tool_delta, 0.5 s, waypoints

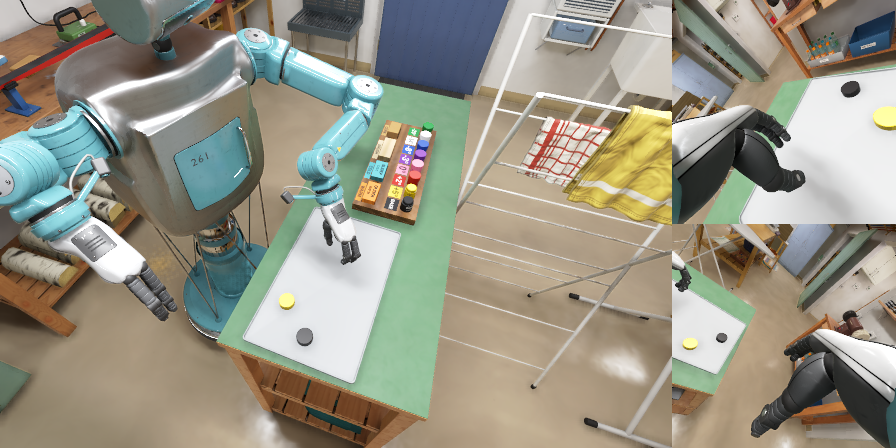R -281 489 254, 0 100 0, 81 0 -58, 96, tips 15 -12 123, 21 106 124, 4 106 125. L 36 691 472, -1 100 0, -64 0 77, 48, tips 15 -15 124, 24 -78 125, 7 -78 125. Base. Camera 797, 3 78 63, 100 -4 0

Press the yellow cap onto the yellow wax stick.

R500500500500500500500 L625505515500500502501t500500500i500500500m500500500 B500500500
